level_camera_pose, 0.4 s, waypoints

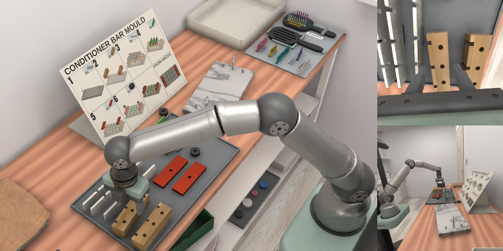R -161 992 646, 0 100 0, 89 0 -45, 52. Camera 1062, 0 72 69, 100 0 0
R460748412500600500589500455052

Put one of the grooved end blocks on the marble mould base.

R460755412500600500589500455052
